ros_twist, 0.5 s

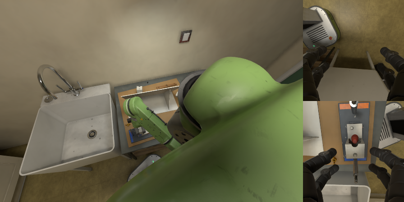R 317 -160 162, 1 -1 -100, -90 43 -1, 61, tips 18 -39 146, 18 39 146, -18 39 146, -18 -39 146. L 143 435 163, 0 0 -100, 42 91 0, 101, tips 18 58 147, 18 -58 147, -18 -58 147, -18 59 147. Base. Camera 81 -47 842, 39 -37 -84, -68 -73 0

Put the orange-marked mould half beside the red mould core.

right_twist: {linear: {x: 0.152, y: -0.042, z: 0.214}, angular: {x: 0.01, y: -0.25, z: -0.54}}
right_gripper: {position: 0.062}
right_thumb: {thumb_x: 0.000, thumb_y: 0.000, thumb_z: 0.000}
right_index: {index_x: 0.000, index_y: 0.000, index_z: 0.000}
right_middle: {middle_x: 0.000, middle_y: 0.000, middle_z: 0.000}
right_ring: {ring_x: 0.000, ring_y: 0.000, ring_z: 0.000}
left_twist: {linear: {x: 0.000, y: 0.000, z: 0.000}, angular: {x: 0.00, y: 0.00, z: 0.00}}
left_gripper: {position: 0.101}
left_thumb: {thumb_x: 0.000, thumb_y: 0.000, thumb_z: 0.000}
left_index: {index_x: 0.000, index_y: 0.000, index_z: 0.000}
left_middle: {middle_x: 0.000, middle_y: 0.000, middle_z: 0.000}
left_ring: {ring_x: 0.000, ring_y: 0.000, ring_z: 0.000}
cmd_vel: {linear: {x: 0.000, y: 0.000}, angular: {z: 0.000}}
